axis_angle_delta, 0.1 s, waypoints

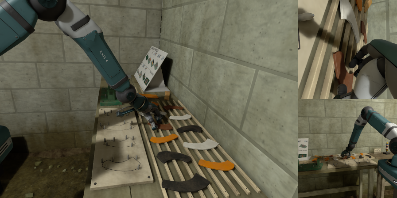R 283 -597 15, -29 -51 -81, 86 -51 1, 25, tips 17 19 107, 16 74 107, 6 44 73. Base. Camera -382 -397 425, 90 -20 -38, -19 -98 5

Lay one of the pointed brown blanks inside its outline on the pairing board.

position: -0.1 0.0 -0.6; rotation: -0.67 0.42 0.61 1.8; gripper: 2.5; thumb: 0.0 0.0 0.0; index: 0.0 0.0 0.0; middle: 0.0 0.0 0.0
base: 0.0 0.0 -0.1
